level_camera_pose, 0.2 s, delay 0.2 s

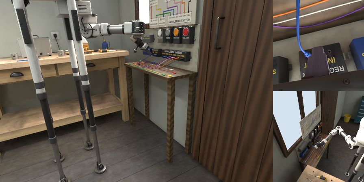R 122 193 1608, 63 71 32, -44 -1 90, 0. Base. Camera 1061, -2 33 94, 100 5 0
R531548652563571532456499590000 B500500500

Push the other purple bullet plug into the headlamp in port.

R524560674566567534454499589000
